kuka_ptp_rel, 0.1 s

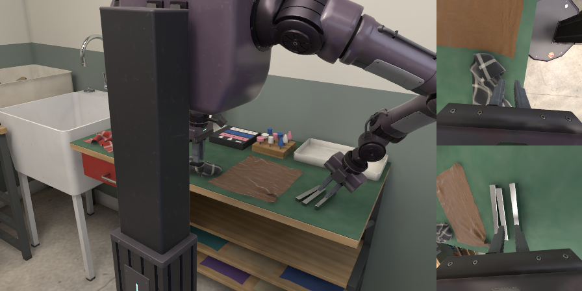R joints 44 62 -81 94 -42 5 120, 410 -210 870, 6 51 -86, -12 -85 -51, 18. L joints 64 57 -104 120 -64 -30 61, 305 204 901, 1 0 -100, -100 -5 -1, 18. Torso joints 875. Base. Camera -565 -488 1404, 76 53 -38, 58 -81 2

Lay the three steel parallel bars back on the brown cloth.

R: PTP_REL {A1 0.87, A2 -1.38, A3 -0.22, A4 1.71, A5 -2.57, A6 -5.09, A7 3.08}
